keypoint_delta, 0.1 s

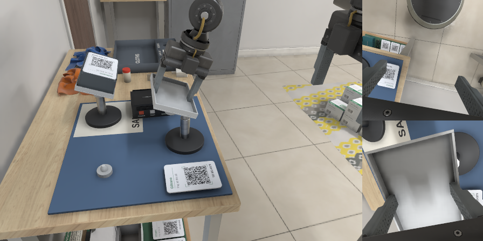R -14 350 595, -35 94 -5, 93 35 13, 84. L 265 222 377, 0 100 0, 18 0 -98, 110. Base. Camera 546, 1 60 80, 100 -2 0

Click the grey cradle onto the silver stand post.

R532503520497499499506501501 L500500500500500500500500500 B500500500
